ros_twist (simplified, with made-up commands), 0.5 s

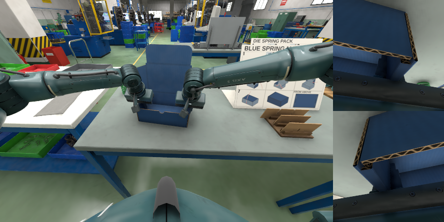R 519 -100 21, 40 -7 -92, 18 98 1, 10. L 550 108 20, 38 -6 -92, 18 98 1, 9. Base. Head 0 40. Camera 111 0 363, 76 0 -64, 0 -100 0

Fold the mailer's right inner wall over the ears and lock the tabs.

right_twist: {linear: {x: -0.001, y: 0.002, z: 0.022}, angular: {x: 0.00, y: 0.02, z: 0.00}}
right_gripper: {position: 0.009}
left_twist: {linear: {x: -0.001, y: -0.001, z: 0.022}, angular: {x: 0.00, y: 0.05, z: 0.00}}
left_gripper: {position: 0.000}
cmd_vel: {linear: {x: 0.000, y: 0.000}, angular: {z: 0.000}}
head: {pan: 0.00, tilt: 0.00}
